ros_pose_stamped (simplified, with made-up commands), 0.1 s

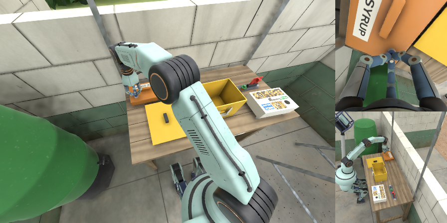R 561 269 77, -3 0 -100, -100 -1 3, 4, tips 0 -9 144, 9 5 145, -10 6 145. Base. Camera 50 192 602, 52 -13 -84, -25 -97 0
pose: {position: {x: 0.5607, y: 0.2692, z: 0.0775}, orientation: {x: 0.712, y: -0.702, z: -0.010, w: 0.009}}
gripper: {position: 0.0040}
thumb: {thumb_x: 0.0000, thumb_y: -0.0085, thumb_z: 0.1443}
index: {index_x: 0.0089, index_y: 0.0050, index_z: 0.1450}
middle: {middle_x: -0.0095, middle_y: 0.0061, middle_z: 0.1451}
base: {forward: 0.0000, left: 0.0000, turn_left: 0.000}

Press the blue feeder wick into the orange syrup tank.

pose: {position: {x: 0.5619, y: 0.2699, z: 0.0784}, orientation: {x: 0.713, y: -0.701, z: -0.009, w: 0.011}}
gripper: {position: 0.0474}
thumb: {thumb_x: 0.0000, thumb_y: 0.0244, thumb_z: 0.1175}
index: {index_x: -0.0312, index_y: -0.0177, index_z: 0.1001}
middle: {middle_x: 0.0303, middle_y: -0.0182, middle_z: 0.1002}
base: {forward: -0.0001, left: -0.0001, turn_left: 0.000}
